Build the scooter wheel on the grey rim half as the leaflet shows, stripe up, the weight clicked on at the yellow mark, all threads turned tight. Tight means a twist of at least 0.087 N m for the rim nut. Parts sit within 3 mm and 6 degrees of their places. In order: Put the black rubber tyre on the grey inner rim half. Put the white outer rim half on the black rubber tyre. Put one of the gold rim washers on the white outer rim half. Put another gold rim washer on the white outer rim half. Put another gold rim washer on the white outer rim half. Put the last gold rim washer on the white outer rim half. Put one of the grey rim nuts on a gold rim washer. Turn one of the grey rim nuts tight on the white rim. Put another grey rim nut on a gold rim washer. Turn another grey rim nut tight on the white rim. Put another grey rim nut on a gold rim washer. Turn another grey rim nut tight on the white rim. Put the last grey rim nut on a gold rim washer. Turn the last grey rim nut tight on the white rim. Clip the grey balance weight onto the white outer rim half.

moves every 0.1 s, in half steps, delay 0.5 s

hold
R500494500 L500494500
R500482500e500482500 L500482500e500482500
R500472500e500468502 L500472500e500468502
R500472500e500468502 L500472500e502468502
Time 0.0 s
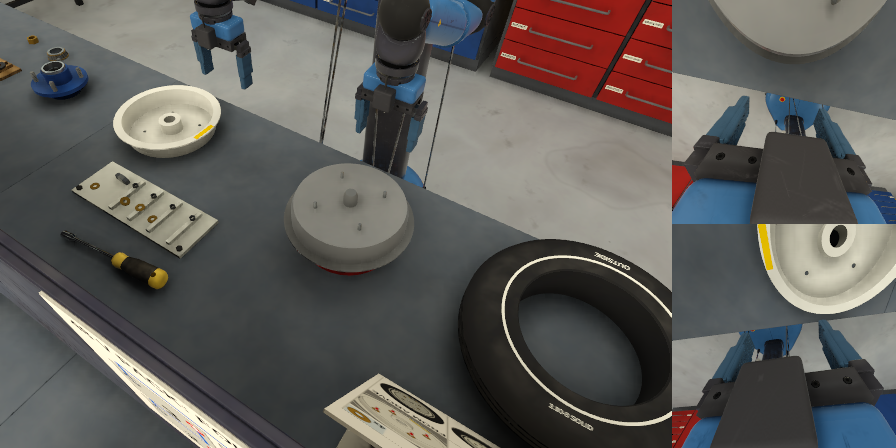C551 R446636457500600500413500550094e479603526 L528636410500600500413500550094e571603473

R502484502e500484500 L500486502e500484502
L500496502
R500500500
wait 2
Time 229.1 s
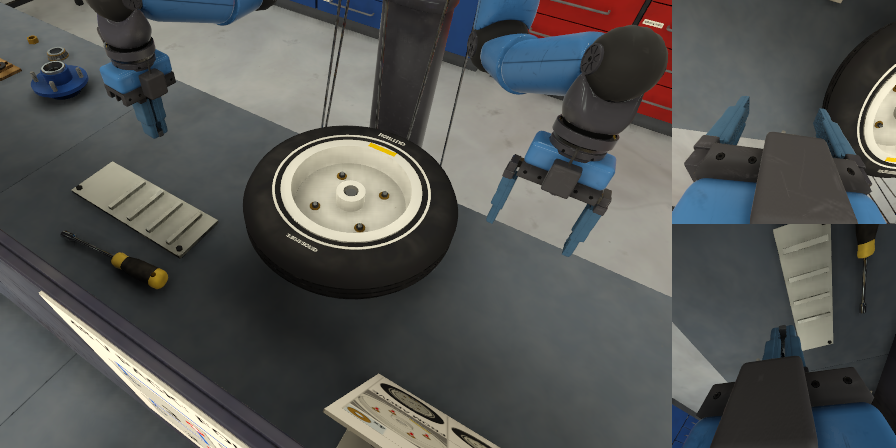C551 R429627401497600495441494420009e465592471 L570620341487597479415500553094e573597426

R628500491500498496500
R626500491500496496500
R626502491500496496500
R628502491500498496500
R626500491502498496500
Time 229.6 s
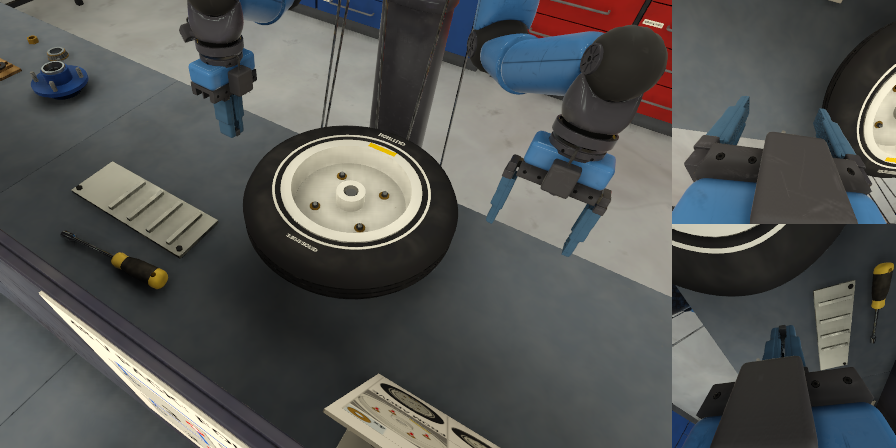C551 R463625399498600493443493418009e476595477 L570620341487597479415500553094e573597426

R626500491504498496500
R618500493504498498500
R606500493504498498500
R578502495506498500500
R548504498508498502500
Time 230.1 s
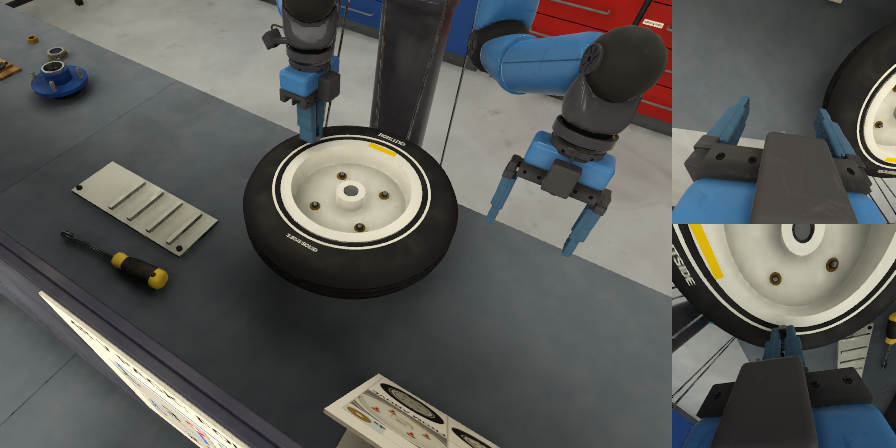C551 R497625397500600493445494417009e484595476 L570620341487597479415500553094e573597426

R522504498
R506502500502500500500
hold
hold
R500502498
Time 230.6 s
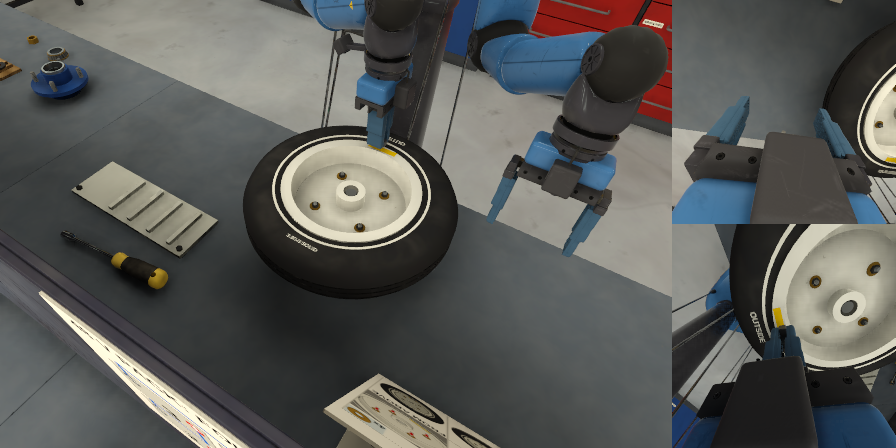C551 R524626395500600499446499416009e494591466 L570620341487597479415500553094e573597426

R500508498
R500512498502500500500
R498514500
R500514500
R500514500
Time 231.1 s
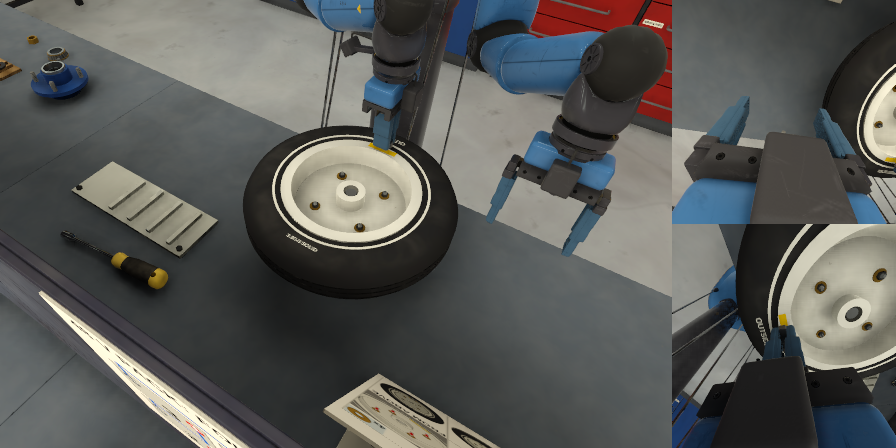C551 R525626395500600499446499416009e495591465 L570620342487597479415500553094e573597426

R500518500
R500520500
hold
R498514500
R498508500
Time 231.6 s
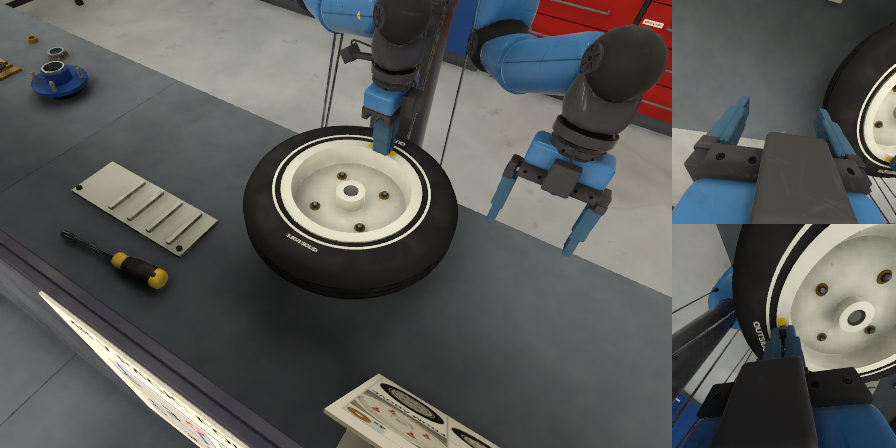C551 R525629394500600500446500416009e495591465 L570620342487597479415500553094e573597426

R498502500
R498498500
R498494500
hold
hold
R500500502
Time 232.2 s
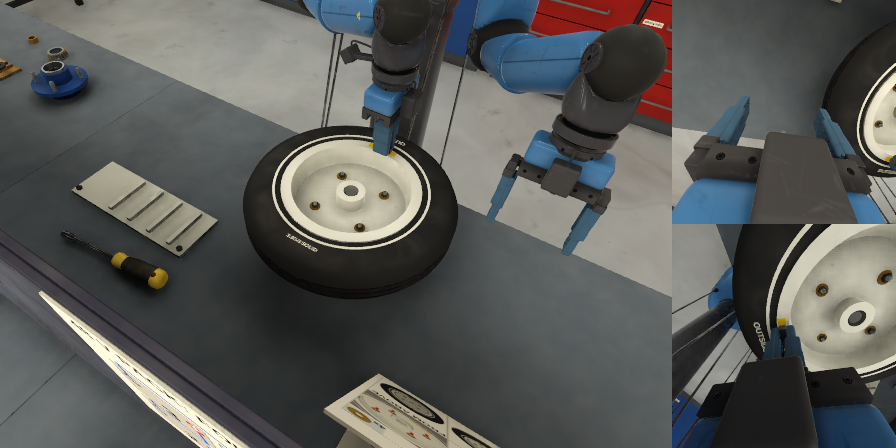C551 R525629394500600500446500416009e494591465 L570620342487597479415500553094e573597426

hold
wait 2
R498500502500500500521
hold
hold
R500498500
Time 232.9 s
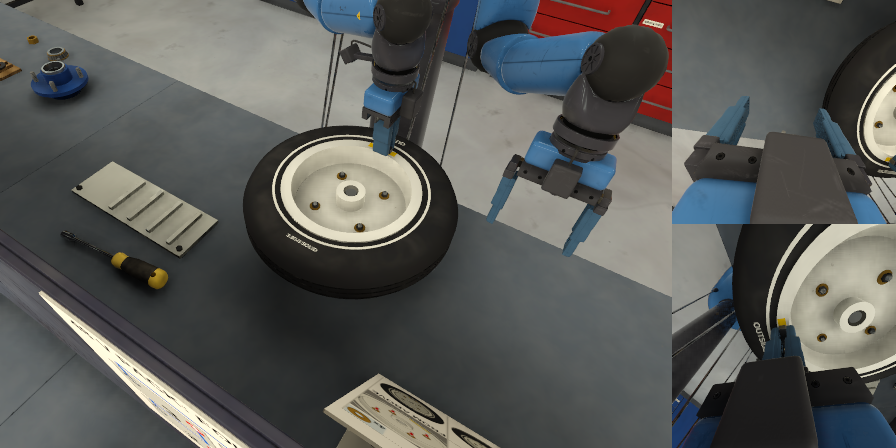C551 R525629394500600500446500416009e494591465 L570620341487597479415500553094e573597426

hold
hold
R500498500496500498500
R500488500484500492500
R498474500478500490505
R498460498480500492500
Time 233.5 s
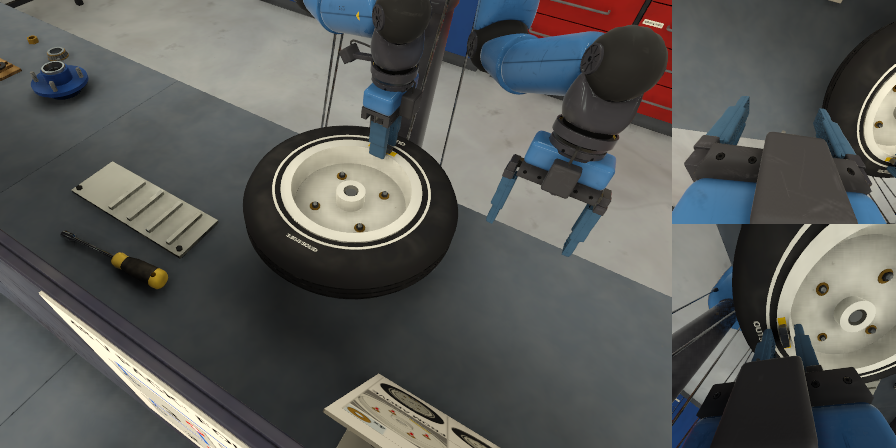C551 R525629395500600500446500416030e494591466 L570620342487597479415500553094e573597426

R496450496482500492516
R494440494484500492500
R494436490486500494522
R494436488488500496500
R494446490490500498504
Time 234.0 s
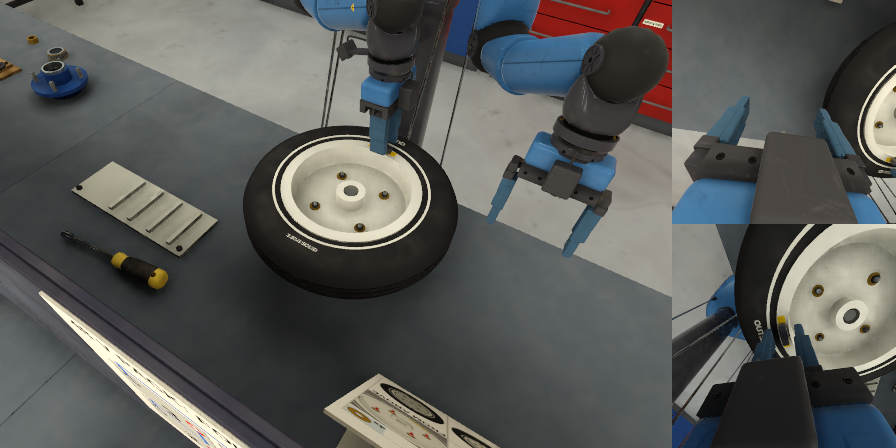C551 R525626394504599491446494416030e492593470 L570620341487597479415500553094e573597426

R496462496494500498500
R498478498
R498490498
hold
R500500500
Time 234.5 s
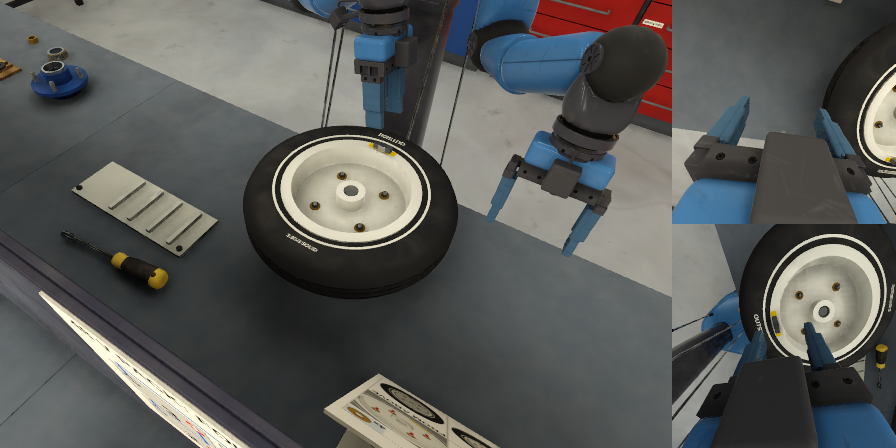C551 R523610392510596476446485417056e491593471 L570620341487597479415500553094e573597426

hold
hold
hold
hold
hold
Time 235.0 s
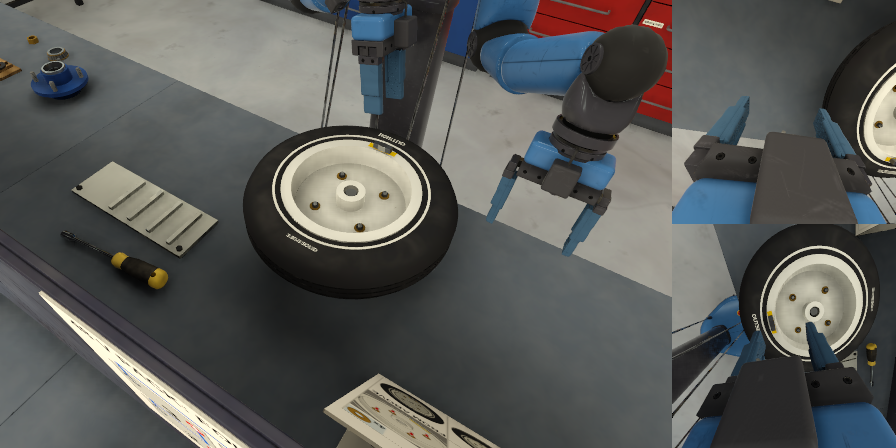C551 R523604391511596473446483418060e492592469 L570620342487597479415500553094e573597426

hold
hold
hold
hold
hold
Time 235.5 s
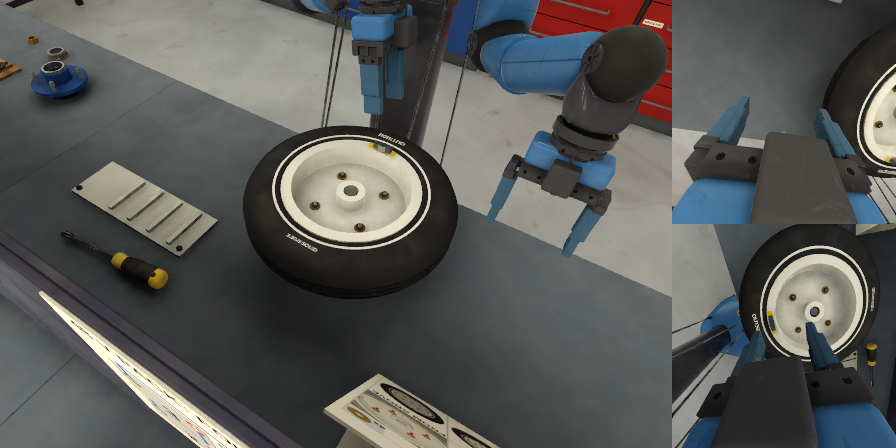C551 R523604392511596473446483418060e492592469 L570620341487597479415500553094e573597426

hold
